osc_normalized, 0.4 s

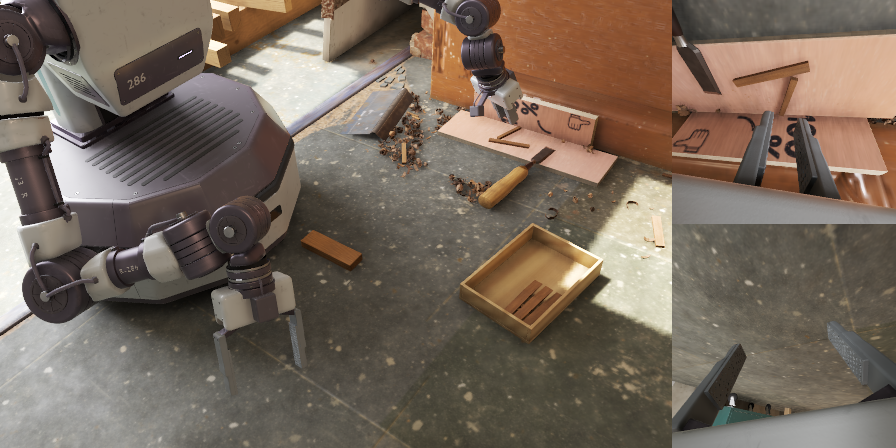R 505 -215 113, 34 -34 -88, 31 92 -24, 104. L 453 654 58, 14 41 -90, -95 31 0, 26. Camera 980 -510 862, -52 54 -66, 77 63 -10

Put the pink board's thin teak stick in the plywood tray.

[-0.005, -0.002, -0.038, 0.000, 0.000, 0.000, -1.00, -0.002, 0.001, -0.032, 0.000, 0.000, 0.000, 0.51]
